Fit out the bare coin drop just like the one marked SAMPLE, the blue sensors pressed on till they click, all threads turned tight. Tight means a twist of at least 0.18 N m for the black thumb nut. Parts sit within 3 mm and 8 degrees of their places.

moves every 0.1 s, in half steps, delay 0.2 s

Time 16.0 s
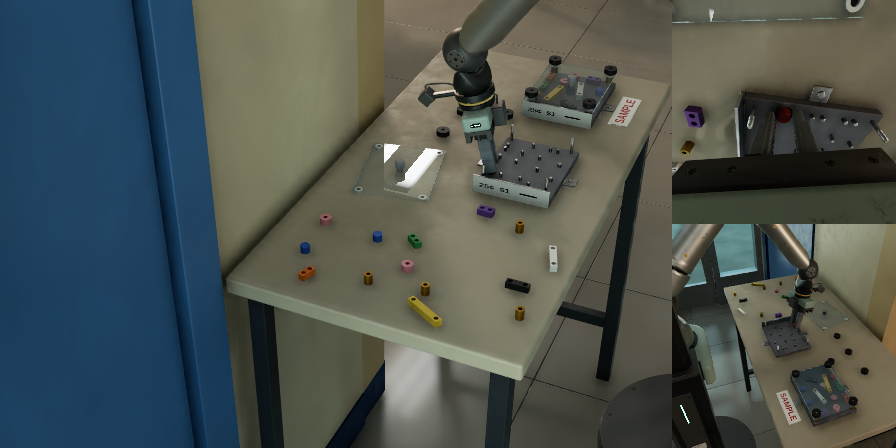C534 R567755664524597495520500598020e602630632

R491448450503514512500
R483460419505524520508
R480484397507530524500
R480512399509528521500
R483536419507522518500
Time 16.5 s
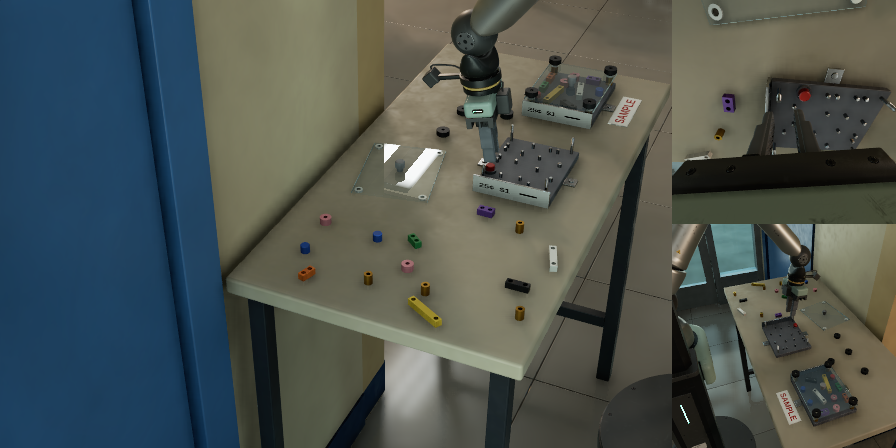C534 R565744654515599495530500595029e611621625

R489546449505516512500
R495540476502508506500
R498528492
R500512500
hold
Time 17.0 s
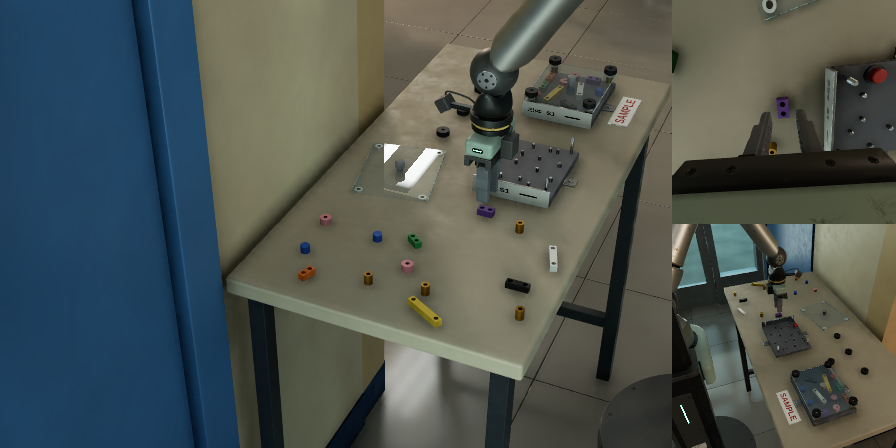C534 R561751635500600500547500588028e612621614

hold
R500514500
R500528500
R500530500
R500524500
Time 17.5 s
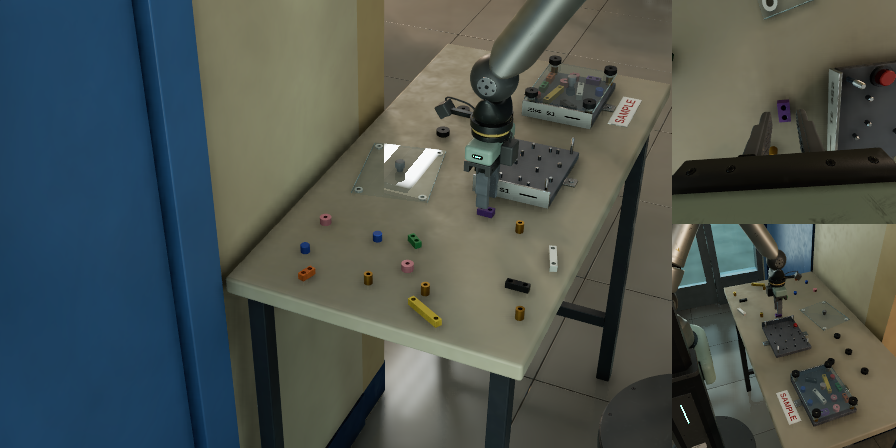C534 R561755635500600500548500588028e610623614

R500514500
hold
hold
R500500500500500500471
hold
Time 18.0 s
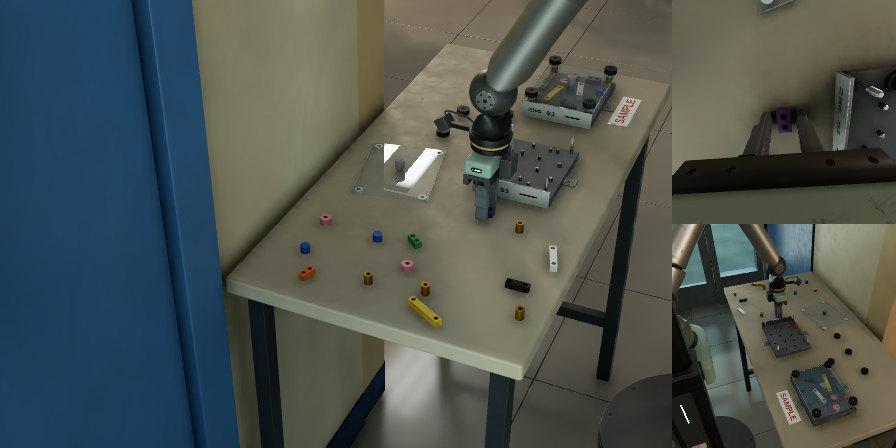C534 R561760635500600500548500588028e607626615

hold
hold
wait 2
R502478500
R504454506
R521438525500498500500
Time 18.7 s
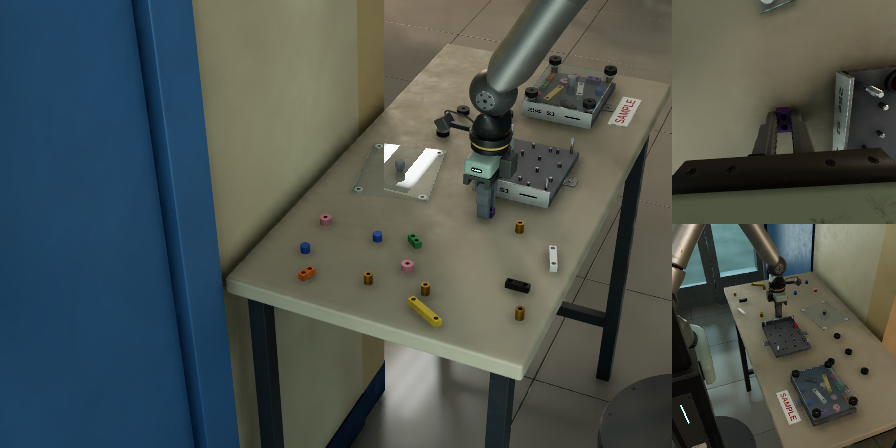C534 R561760635500600500548500588015e607626615

R539436550
R558456571
R569484584
R571498588
R573500588
